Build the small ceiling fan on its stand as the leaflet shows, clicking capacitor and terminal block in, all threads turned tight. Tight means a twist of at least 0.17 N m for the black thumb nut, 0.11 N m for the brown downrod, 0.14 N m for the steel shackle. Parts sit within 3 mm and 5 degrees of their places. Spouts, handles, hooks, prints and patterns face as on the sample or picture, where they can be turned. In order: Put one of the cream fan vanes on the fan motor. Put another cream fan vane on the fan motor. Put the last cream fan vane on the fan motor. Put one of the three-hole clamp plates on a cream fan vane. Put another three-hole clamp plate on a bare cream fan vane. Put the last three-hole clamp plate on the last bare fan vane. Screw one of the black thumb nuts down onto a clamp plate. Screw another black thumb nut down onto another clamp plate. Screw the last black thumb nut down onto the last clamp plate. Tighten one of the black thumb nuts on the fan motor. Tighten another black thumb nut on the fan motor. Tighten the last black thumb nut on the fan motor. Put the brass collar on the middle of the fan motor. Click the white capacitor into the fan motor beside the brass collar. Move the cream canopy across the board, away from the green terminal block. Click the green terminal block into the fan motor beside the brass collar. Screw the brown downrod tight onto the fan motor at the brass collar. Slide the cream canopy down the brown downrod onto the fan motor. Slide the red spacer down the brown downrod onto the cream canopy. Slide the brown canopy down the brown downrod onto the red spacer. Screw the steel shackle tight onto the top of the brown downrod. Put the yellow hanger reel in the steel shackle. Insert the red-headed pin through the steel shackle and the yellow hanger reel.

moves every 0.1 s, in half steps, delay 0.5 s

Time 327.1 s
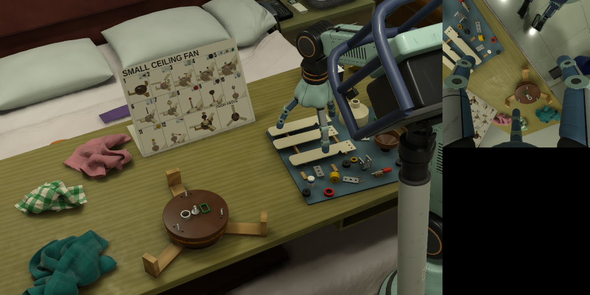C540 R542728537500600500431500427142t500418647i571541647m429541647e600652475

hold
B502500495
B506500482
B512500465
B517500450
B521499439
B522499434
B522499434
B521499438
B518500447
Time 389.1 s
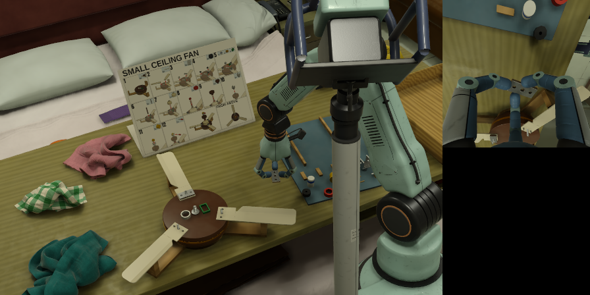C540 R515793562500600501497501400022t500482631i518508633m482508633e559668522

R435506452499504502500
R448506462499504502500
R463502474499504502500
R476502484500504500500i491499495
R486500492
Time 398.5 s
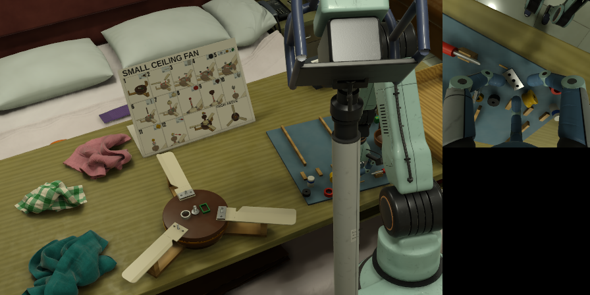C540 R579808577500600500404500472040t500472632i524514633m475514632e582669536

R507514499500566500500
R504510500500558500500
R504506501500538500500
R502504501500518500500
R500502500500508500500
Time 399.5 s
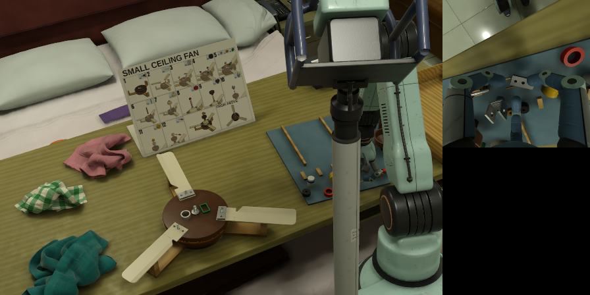C540 R583810577500600500413500549040t500472632i524514633m475514632e584671538

R500504500t500505498i492496496m507496497
R500508500t500502499i497498498m503498499
R500512500500498500500t500506497i492496496m507496496
R500516500t500499501i503502502m498501502
R501520498
R501516498
R500510500t500499501
hold
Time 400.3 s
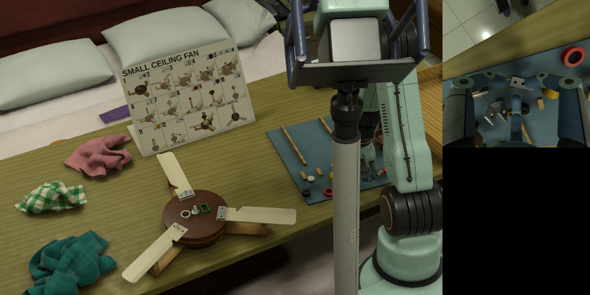C540 R583811577500600500413500549031t500475631i519511630m480512631e584672540

R500502500
hold
hold
Rt500506500i495497500m504497500
Ri492495500
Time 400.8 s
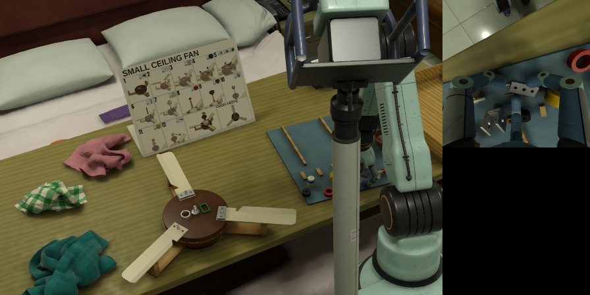C540 R583815577500600500412500548035t500474632i522513632m478513633e583674542

Ri496497500m504498500
Rt500503500i496497500m500500499
Rt500499499i499500499m503498498
Rt500501498i496498497m506497496
Rt500502497i495497496m508495495
Rt500502498i496498497m507496496
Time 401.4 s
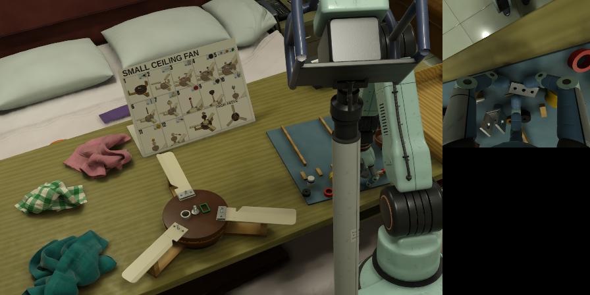C540 R583815577500600500412500548027t500479633i517510633m479512633e583674542

Rt500501499i498500499m506497497
Ri498501500
Rt500502499m507496497
R501496498i497500499m508495496
R500480500t500503499i496499498
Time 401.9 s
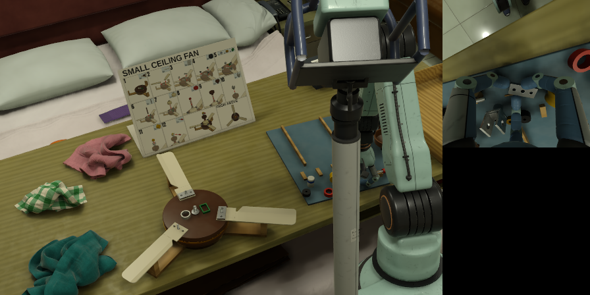C540 R583815577500600500412500548025t500479631i515507631m479512633e583674543

R496460499
R478446491
R456440480500502500500
R424450469
R402464459500502500500
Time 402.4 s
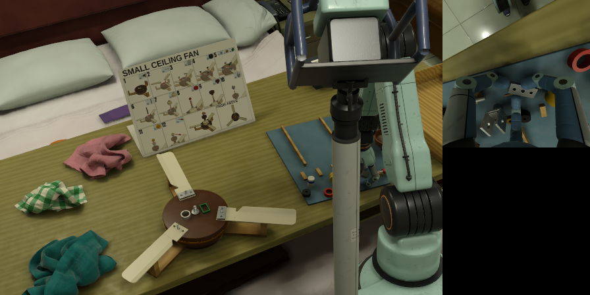C540 R583814577500600500412500548024t500481631i516508632m480510632e583673541

R391470454500502500500
R389470453499504502500
R388472451
R390474451497502501500
R389476453499502502500
